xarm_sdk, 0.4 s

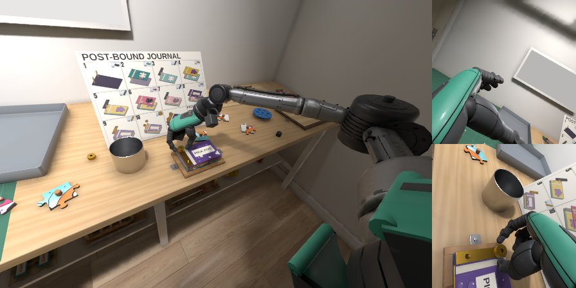R 553 -250 55, -2 0 -100, 61 79 -1, 12, tips 7 28 124, 24 65 125, 7 45 69, -10 42 62, -21 40 56. L 364 393 286, 69 -71 -14, -69 -60 -41, 96, tips 15 12 123, 21 -106 124, 4 -106 125, -13 -107 122, -28 -104 102. Base. Head -37 29. Camera 181 -54 439, 56 -52 -64, -58 -80 15
right.set_servo_cartesian([553.3, -249.8, 54.9, -179.4, -1.0, 142.1])
right.set_gripper_position(103)
right.move_thumb(6.7, 28.3, 123.7)
right.move_index(23.7, 65.3, 125.2)
right.move_middle(6.6, 44.6, 69.3)
right.move_ring(-9.8, 42.0, 61.9)
right.move_little(-21.1, 40.4, 55.6)
left.set_servo_cartesian([363.6, 393.1, 286.1, -109.0, -64.3, -118.2])
left.set_gripper_position(850)
left.move_thumb(15.0, 12.0, 123.1)
left.move_index(21.1, -105.6, 124.2)
left.move_middle(4.0, -106.2, 125.3)
left.move_ring(-12.6, -106.9, 121.5)
left.move_little(-28.1, -104.4, 102.2)
base.move(0.0, 0.0, 0.0)
head.move(-36.7, 29.1)

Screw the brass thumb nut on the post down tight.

right.set_gripper_position(3)
right.move_thumb(10.2, 45.9, 122.3)
right.move_index(23.1, 47.7, 121.7)
right.move_middle(6.6, 44.5, 68.5)
right.move_ring(-9.8, 41.9, 61.6)
right.move_little(-21.1, 40.5, 55.1)
left.set_servo_cartesian([363.5, 393.1, 286.0, -109.0, -64.3, -118.2])
base.move(0.0, 0.1, 0.0)
